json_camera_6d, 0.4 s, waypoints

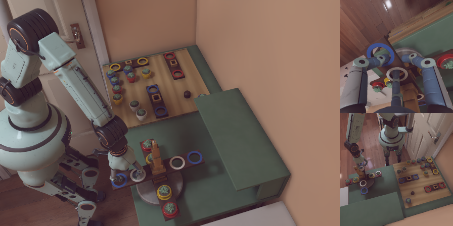R -151 217 1148, 9 65 75, 67 -60 44, 33, tips 0 -26 145, 20 11 145, -23 12 145. Base. Camera 1130, -4 -65 -76
{"arm": {"position": [-0.151, 0.217, 1.148], "rotation": [-0.740, -0.460, 0.491, 0.666, -0.600, 0.442], "gripper": 0.033, "thumb": [0.000, -0.026, 0.145], "index": [0.020, 0.011, 0.145], "middle": [-0.023, 0.012, 0.145]}, "base": [0.000, 0.000, 0.000]}

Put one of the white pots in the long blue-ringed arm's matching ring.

{"arm": {"position": [-0.151, 0.217, 1.148], "rotation": [-0.740, -0.460, 0.491, 0.666, -0.601, 0.442], "gripper": 0.041, "thumb": [0.000, -0.029, 0.146], "index": [0.024, 0.014, 0.146], "middle": [-0.024, 0.014, 0.146]}, "base": [0.000, 0.000, 0.000]}
